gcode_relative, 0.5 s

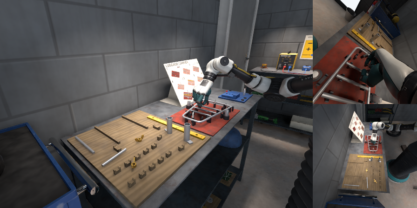R 481 -410 74, 6 -4 -100, 53 85 0, 7, tips 18 31 106, 18 64 108, 6 43 74, -10 41 66, -22 39 59. Base. Camera 531 415 393, 22 -91 -36, -97 -23 -2

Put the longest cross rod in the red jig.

G91 G1 X-0.4 Y0.7 Z0.5 A0.1 B-0.2 C0.0 S7.7
M100 (base) 58.7 30.6 0.3
